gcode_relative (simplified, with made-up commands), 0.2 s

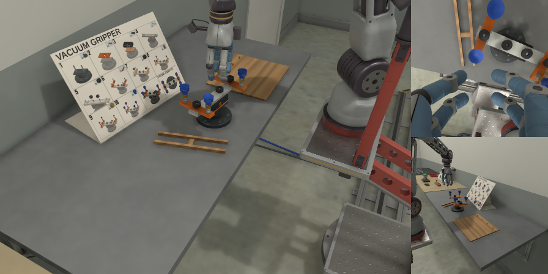R 649 279 240, -1 2 -100, 26 -97 -2, 32, tips 18 -24 147, 18 24 147, -18 24 146, -18 -24 146. Base. Camera 269 1074 750, 36 -67 -65, -88 -47 0

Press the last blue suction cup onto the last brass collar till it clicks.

G91 G1 X-19.7 Y-9.6 Z30.1 A-0.7 B-0.4 C-0.1 S31.9
